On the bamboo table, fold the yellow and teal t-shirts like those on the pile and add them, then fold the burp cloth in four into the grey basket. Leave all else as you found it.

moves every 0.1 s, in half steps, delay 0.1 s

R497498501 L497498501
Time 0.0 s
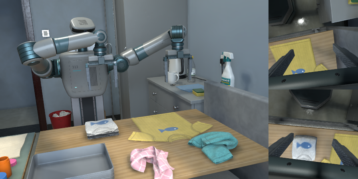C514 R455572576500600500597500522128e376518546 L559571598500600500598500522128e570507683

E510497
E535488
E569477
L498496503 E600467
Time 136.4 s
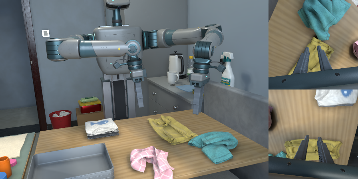C514 R504585527508600502485499599028e413514536 L564589509490599499452494413026e602509588

R538512441498478495500 L504512501502458507500
R542516436500486494500 L497516501502456505500e500510500
R547518434500492494500 L492520499505456504500e493510495
R553526429500498494500 L488526498505456504500e490512492
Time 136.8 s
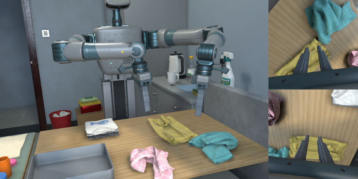C514 R511587518511599504474499597028e420517536 L565592509487599497474493404026e604511590

R557532429500500494500 L484530498505458504500
R560538432498500493500 L482536498505458504500
R561542437498500493500 L482540498505458504500
R561548447498500493500 L484544498505456504500
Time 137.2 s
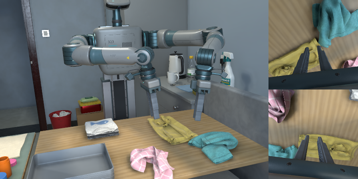C514 R520592506514599505473499596028e431521537 L563597508485599496498496400026e603512589

R560554457500502494500 L485548499505458504500
R554564473500502494500 L489552500505462504500
R549572488 L492556499503468503500e484532486
R539570499498500495500 L493552502504478501500
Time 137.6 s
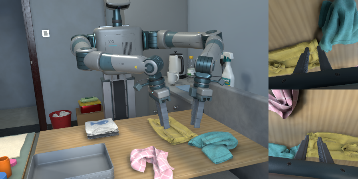C514 R530601499517598506473499596028e445527540 L561605507484599496520499402026e602517588

R528562506 L496542501
R515542505 L497526503500496500500
hold
hold
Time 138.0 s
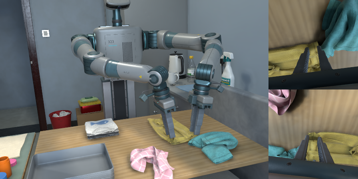C514 R534610500518598505473500596028e451533544 L561612507484599496527501404026e601520587

hold
hold
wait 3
R495496502 L497496501
R493496502 L496496501
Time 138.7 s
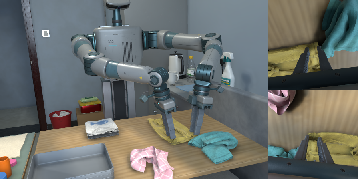C514 R535612500518598505473500596028e452534544 L561613507483599495527500404026e601521587

hold
hold
hold
hold
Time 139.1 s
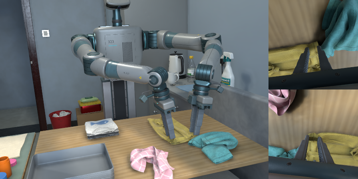C514 R534611499518598505473500596028e451534544 L561612507483599495527500404026e601521587

R499516504 L500514500
R499534504 L502526501
R499534504 L502528501
hold
hold
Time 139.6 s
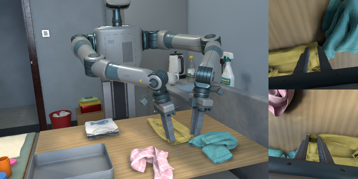C514 R534615500518598505473500596028e452536545 L561615507483599496527500404026e600523587

R497500503
hold
hold
hold
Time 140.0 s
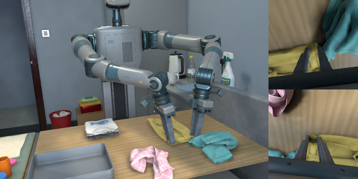C514 R534616500518598505473500596028e452537545 L561616507483599495527500404026e600523587

hold
R499500504 L497500501
R499502504 L497504501
R499504502 L497506501
R499504502 L496506501
L495506502
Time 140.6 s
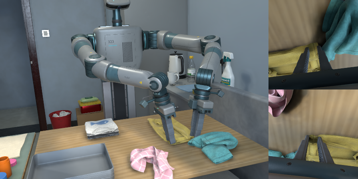C514 R535617500518598505473500596028e453537545 L561617507483599495527500404026e600524587

hold
R497500503
R497502503
hold
R499502504500500500493 L497504503500500500495
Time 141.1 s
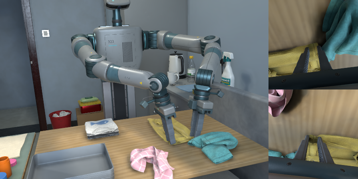C514 R535617500518598505473500596028e453537545 L561617507484599495527500404026e600524587

R499502504
R498502506500500500496 L496504505500500500492
hold
R496502505500500500495 L497504508500500500496
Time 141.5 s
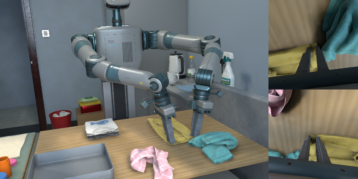C514 R535618500518598505473500596017e453537545 L561617507483599495527500404016e600524587

R496502505
R495502507500500500497 L497504508500500500496
L495504507
R495504507500500500497 L495504507500500500497
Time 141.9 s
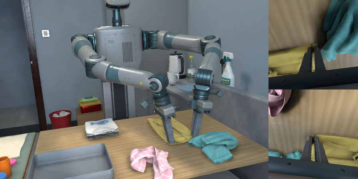C514 R535618500518598505473500596009e453538545 L561618507483598495527500404008e600524587

L495504507
R495504507 L497504508
R495502507 L497504508
L497506508
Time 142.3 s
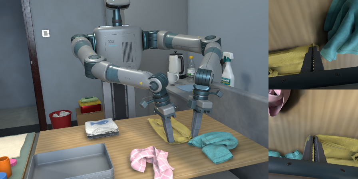C514 R535618501518598505473500596005e452538545 L561618508483598495527500404003e601524587

R496504505
L498504506
hold
hold
R496492505498500499500 L498494506501500498500
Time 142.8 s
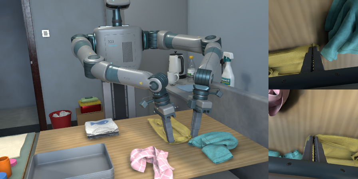C514 R535618501518598505473500596005e451538545 L560618508483598495527499404003e601524588

R495478507496500499500 L497480508499500497500
R494460511494500498500 L495460513495500496500
R492442516492500497500 L494442517492500497500
R492430523491500497500 L492430523491502497500
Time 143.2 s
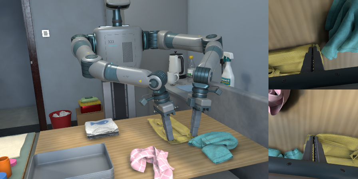C514 R534616502519598503473502596004e449537543 L560616509484599494527499404003e602522589

R490428528488500498500 L490430528491502497500
R488432534490500499500 L488432534491500497500
R488438540491500497500e457464485 L487436538491500497500e527458531
R485440543491500497500 L487442544490500499500e532458535
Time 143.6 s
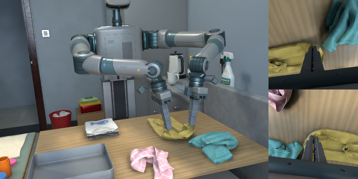C514 R533604506520598497473509596004e441531540 L559604514486598488527492404003e608516593

R485446550492500497500 L485446550490500499500
R483452555492500497500 L482452557491500497500
R481460561492500497500 L481458559491500497500
R481466565491500497500 L480464563492500497500
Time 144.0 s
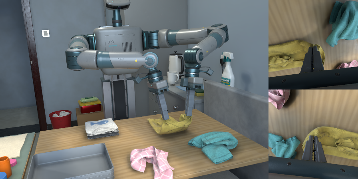C514 R531596514522597492474514595004e434526538 L557596521488598482527486405003e613509599

R479472567491500497500 L481472565492500499500
R480476569491500497500 L480476569492502499500
R478480569492500497500 L480480569492502497500
R480484569492500497500 L477484570492500497500e521488531
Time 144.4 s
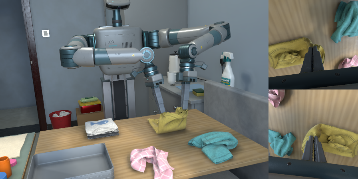C514 R528591524524596486474520594004e427523537 L554591531489597477526481406003e618506606

R479490571492500497500e484492498 L477488570492500497500
R480496569492500499500 L479496571492500497500
R479502571492500499500 L477502570492500497500
R479512571492500499500 L479512571492500497500
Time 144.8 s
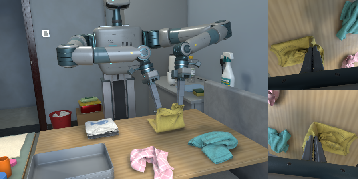C514 R525590535525595481475525593004e424522536 L551590542490596473526476406003e622504611

R480518569494498498500 L480518569492500497500
R480524567494498498500 L480522567492500497500
R481526565494500498500 L481526565494500500500
R479532565494500498500 L479530565494502500500
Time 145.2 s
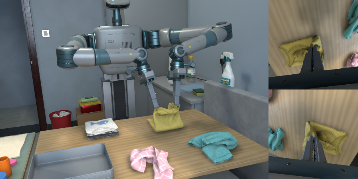C514 R522593546526594478474529592004e424523536 L548593553492595468526471408003e624506615

R482536564494500498500 L480536563
R483542560494500498500 L481540559494500498500
R483544553e513530505 L483544553
R487542544496500499500e511532506 L487540544496500499500e499536502
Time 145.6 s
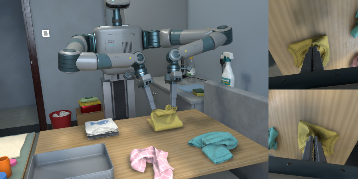C514 R520598554527593475475532591004e425528537 L546598562492594466525469408003e626512617

R488534534e509524505 L488534534496500499500e501530498
R492520523e505518504 L492520523e498516499
hold
hold
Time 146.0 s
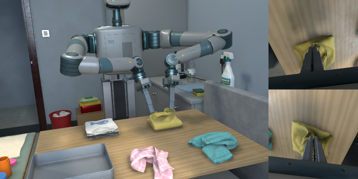C514 R518604560527592473475534591004e426533538 L544604568493593464525467409003e626517617

hold
R497500501
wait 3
R497498501498500499500
R498500499
hold
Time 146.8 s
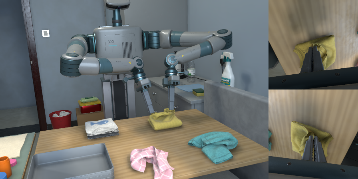C514 R518605561527592473475534591004e426533538 L544604568493593464525467409003e626517617

hold
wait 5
R499498504
R497502508 L498504506
R495506513 L496510511498500499500
